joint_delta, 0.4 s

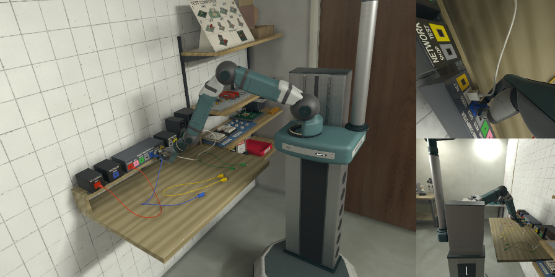R joints 68 57 95 -27 172, 318 -666 926, 45 -89 2, -9 -7 -99, 0, tips 15 37 124, 16 56 125, 7 45 63. Torso joints 697. Base. Camera 1175 437 1589, -69 -60 -40, -62 78 -11

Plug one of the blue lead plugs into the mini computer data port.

R500500497502500501t504532484i506468482m500500501 B500500500
